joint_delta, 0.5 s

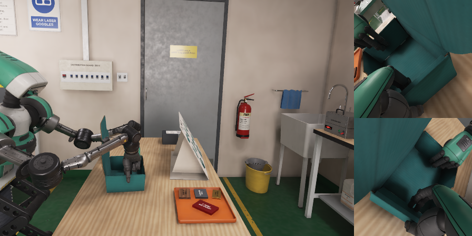R joints 81 26 -56 74 82 -93 -53, 580 -103 56, 2 -25 -97, -7 97 -25, 24, tips 14 33 124, 24 72 125, 6 73 125, -10 41 59, -22 41 53. L joints 62 22 -30 77 70 -99 -62, 570 122 16, 1 8 -100, 7 99 8, 7, tips 16 -27 125, 22 -49 124, 6 -49 123, -10 -44 56, -22 -42 51. Torso joints 169. Base. Camera 665 -1174 546, 11 97 -20, 99 -11 3

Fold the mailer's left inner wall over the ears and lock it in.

R523454429476418478532492t502501499i500502500m500502501r500499507l501498506 L494499504489505508493493t500482496i500500500m499500500r500501500l500500500 B500500500
